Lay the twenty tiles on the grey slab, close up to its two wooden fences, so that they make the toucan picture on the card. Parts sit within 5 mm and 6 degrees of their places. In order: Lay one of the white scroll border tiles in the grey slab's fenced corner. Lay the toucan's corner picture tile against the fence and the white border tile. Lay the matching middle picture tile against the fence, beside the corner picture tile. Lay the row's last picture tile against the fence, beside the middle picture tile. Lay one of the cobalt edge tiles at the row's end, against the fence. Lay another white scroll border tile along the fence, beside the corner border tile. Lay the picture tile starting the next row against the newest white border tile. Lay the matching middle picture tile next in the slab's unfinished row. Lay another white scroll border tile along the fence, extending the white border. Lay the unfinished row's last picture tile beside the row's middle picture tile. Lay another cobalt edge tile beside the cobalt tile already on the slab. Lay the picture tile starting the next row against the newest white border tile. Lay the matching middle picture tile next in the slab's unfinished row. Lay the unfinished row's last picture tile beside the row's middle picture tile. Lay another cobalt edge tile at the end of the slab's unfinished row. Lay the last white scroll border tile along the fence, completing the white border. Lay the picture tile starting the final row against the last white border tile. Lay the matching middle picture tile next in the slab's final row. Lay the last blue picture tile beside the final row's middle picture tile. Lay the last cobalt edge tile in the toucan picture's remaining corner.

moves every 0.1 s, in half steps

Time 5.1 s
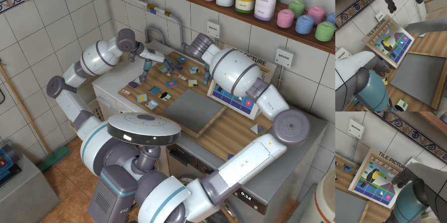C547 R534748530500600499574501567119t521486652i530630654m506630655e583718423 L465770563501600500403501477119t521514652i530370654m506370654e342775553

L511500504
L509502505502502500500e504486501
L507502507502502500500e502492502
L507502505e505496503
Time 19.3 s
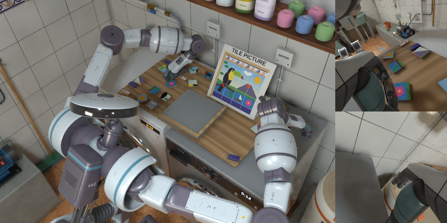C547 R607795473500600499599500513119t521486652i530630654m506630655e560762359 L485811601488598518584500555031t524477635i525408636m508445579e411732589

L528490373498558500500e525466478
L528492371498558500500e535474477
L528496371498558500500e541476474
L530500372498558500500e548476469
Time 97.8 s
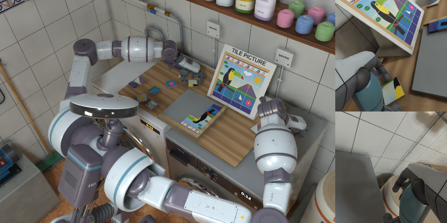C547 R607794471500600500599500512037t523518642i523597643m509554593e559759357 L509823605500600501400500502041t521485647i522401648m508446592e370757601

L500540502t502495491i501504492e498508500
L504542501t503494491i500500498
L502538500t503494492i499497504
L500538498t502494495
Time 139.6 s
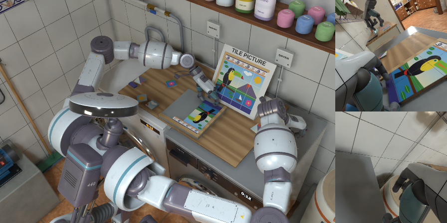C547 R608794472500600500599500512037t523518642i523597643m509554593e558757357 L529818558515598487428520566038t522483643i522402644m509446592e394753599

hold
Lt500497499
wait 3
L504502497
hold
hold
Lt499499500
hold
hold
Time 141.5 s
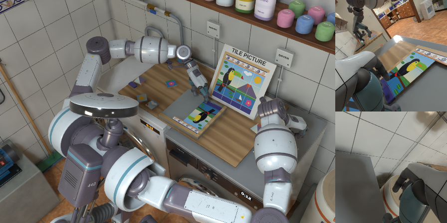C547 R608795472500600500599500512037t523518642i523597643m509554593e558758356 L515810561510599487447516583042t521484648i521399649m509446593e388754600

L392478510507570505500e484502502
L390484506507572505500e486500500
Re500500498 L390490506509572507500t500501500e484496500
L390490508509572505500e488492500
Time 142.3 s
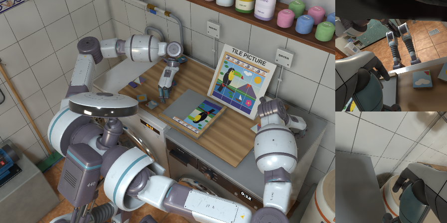C547 R608795472500600500599500512037t523518642i523597643m509554593e558758356 L470808564500600495539505592043t521485648i521399649m509446593e377754601

L398520505508566501500e462504502
Re500506500 L408526503506560501500e462510500
L428524504504546501500
L450516505504532501500
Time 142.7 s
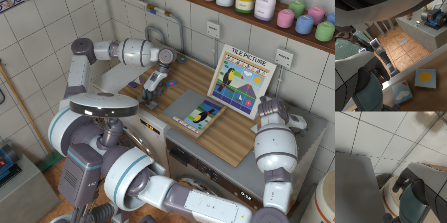C547 R608794472500600500599500512037t523518642i523597643m509554593e558758356 L455812565501600499568500573043t521485648i521399649m509446593e368755601

L472516500
L492506499502506502500
L500502500500502502500
hold
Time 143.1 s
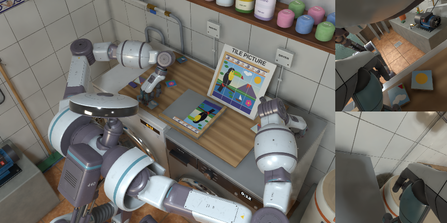C547 R608795472500600500599500512037t523518642i523597643m509554593e558758357 L451814565500600500573500568043t521485648i521399649m509446593e367757601

L500500500
L500508502
L503522506500502500500
L503534508
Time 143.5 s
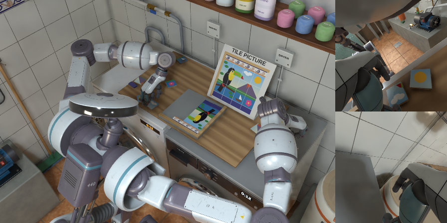C547 R608794472500600500599500512037t523518642i523597643m509554593e558758357 L452817566499600500574500567043t521485648i521399649m509446593e367758601

L503534504e508512501
L500530502e504504499
Re500502500 L500524500e500502500
L500516500e500504500
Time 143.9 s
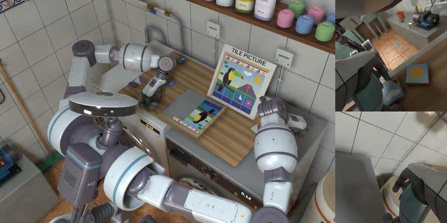C547 R608794472500600500599500512037t523518642i523597643m509554593e558757356 L452822567499600500574500567043t521485648i521399649m509446593e368759601

Le502510502
Re500500500
L500504500500500502500
hold
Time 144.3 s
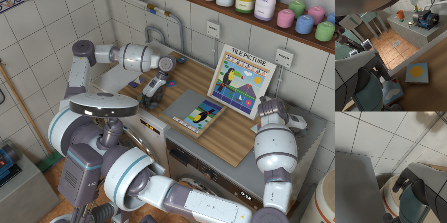C547 R608794472500600500599500512037t523518642i523597643m509554593e558758357 L452823567500600501574500567043t521485648i521399649m509446593e368759601

L498506498t501498498i501502497
L498518500t502494491i502505492
L498530500i502505492
L498536500t502494491i500501498
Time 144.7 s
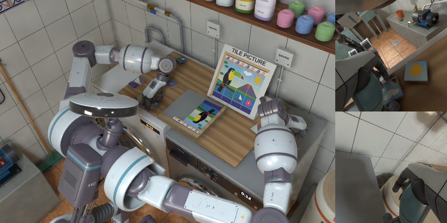C547 R608794472500600500599500512037t523518642i523597643m509554593e558758357 L452825567500600501574499567035t523481640i523404641m509446593e368760601

L498536498t502495493i499497504
L498538500t501495495
L501540504t500498501i500501499
Lt500492502i501507498m500500497
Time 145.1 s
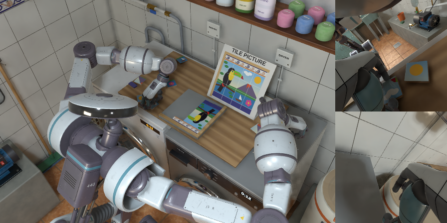C547 R607794471500600500599500512037t523518642i523597643m509554593e558758357 L452826566497600500574503567031t524477635i524406638m509446593e369761601

L501538504t501486500i502514497m500501496
Lt501484499i502518497m500501496
Lt501483497i503518495m500500496
Lt501484496i503518495m500500496
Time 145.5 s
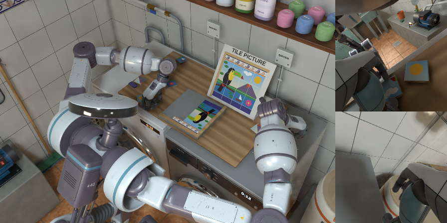C547 R607794471500600500599500512037t523518642i523597643m509554593e558758357 L452826566498600501574501568029t524475635i524406636m509446587e369762601

L501522506t501487497i502515497m500500496
L501502506t501489498i502513498m500500496
L501486506t501490499i502511499m500500496
L501474504t501491498m500500496
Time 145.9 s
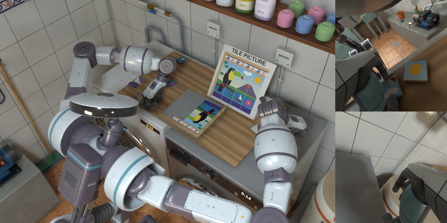C547 R608795472500600500599500512037t523518642i523597643m509554593e558758357 L452825567499600500574501568029t524475635i525406637m509446582e368762601

L500462500t500494499i500508499
L500456498i500508498m500499498e500478498
L506460497500490500500e498480498
L514474496500474500500m500498499e494486499
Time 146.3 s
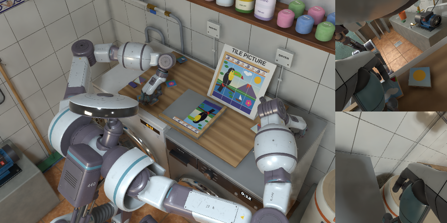C547 R608794472500600500599500512037t523518642i523597643m509554593e558758357 L452817566499600501571500571030t524476635i524407637m509445580e368758601

Re498494498 L523484493500454500500e490494497
L529488488500438500500e475494498
Re498494498 L532486485500430498500e469492494
L532490483498428498500e465500497
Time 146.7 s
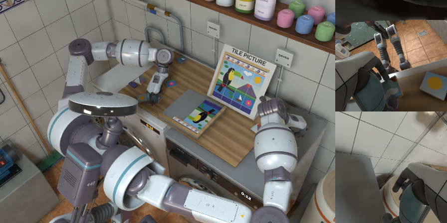C547 R608794472500600500599500512037t523518642i523597643m509554593e558756356 L457815564499600501542500591030t524476635i524407637m509444579e365756600

L534494485498426498500e457502496
L536490487499426496500e457496494
L534494485499426496500e450494493
L532496483499426496500
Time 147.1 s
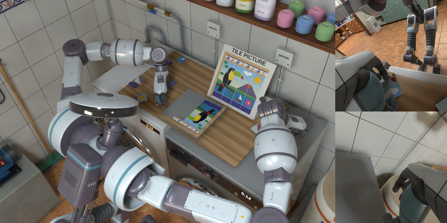C547 R608795472500600499599500512037t523518642i523597643m509554593e558758357 L464814561499600501492499600031t524476635i524407637m509444579e357756600

L536492485499426496500
L534496485499426496500e456494490
L534498485499426496500e460486490
L534498485499426496500e460480490
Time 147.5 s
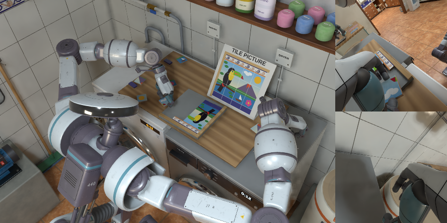C547 R608794472500600500599500512037t523518642i523597643m509554593e558758357 L472813558499600500439499579031t524476635i524407637m509444579e350754598

L534500483499426496500e472476490
L534500483499426496500e480472491
L534498483501430496500e491468493
L532500483501434496500e499460494
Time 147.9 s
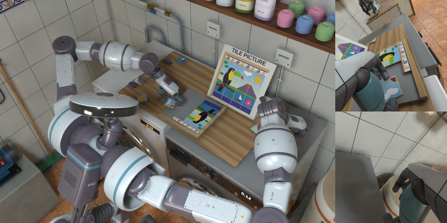C547 R608794472500600500599500512037t523518642i523597643m509554593e558758357 L478813555499600500411499546031t524476635i524407637m509444579e347748597

L530502484501438496500e516466496
L528506484500438498500e521498505
L530504485502438498500e532526513
L532506485502432498500e553524515
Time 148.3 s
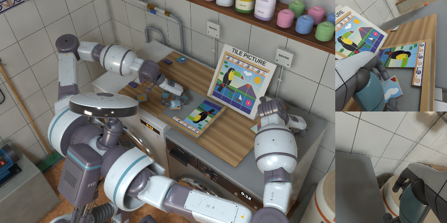C547 R608794472500600500599500512037t523518642i523597643m509554593e558758356 L484814552500600500400500505031t524476635i524407637m509444579e352746597

L534506485502428498500e572502512
L538506482502426498500e592486509
L538508482504428497500e608478505
L534510483504432499500
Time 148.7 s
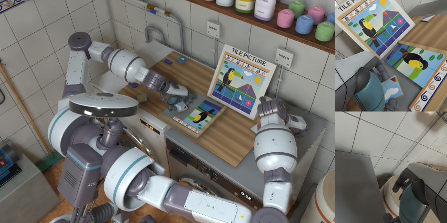C547 R608795472500600499599500512037t523518642i523597643m509554593e558758357 L491816549501600500413501451031t524476635i524407637m509444579e368745599

L530506485504438499500
L525502488502450500500
L517500491502464500500e571484490
L509500495502480502500
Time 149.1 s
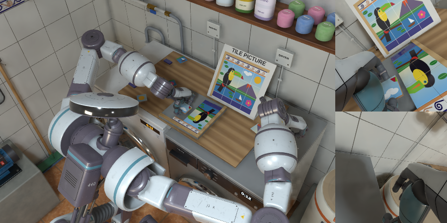C547 R608795472500600499599500512037t523518642i523597643m509554593e558758357 L496816547501600501432502426031t524476635i524407637m509444579e385743598

hold
hold
hold
L498512500502496500500
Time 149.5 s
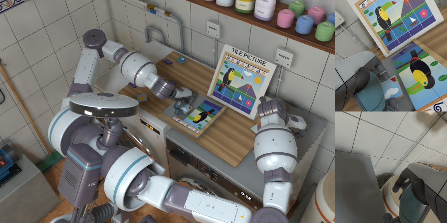C547 R608794472500600500599500512037t523518642i523597643m509554593e558758357 L496816546501600502433502425031t524476635i524407637m509444579e388742597

L498524498500494500500
L497530496500494500500
L499526496
L503518495
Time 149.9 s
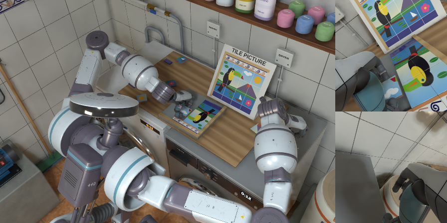C547 R608795472500600500599500512037t523518642i523597643m509554593e558758357 L496821546501600502436502423031t524476635i524407637m509444579e390745598

L507510493
L509508493
L505510495
hold
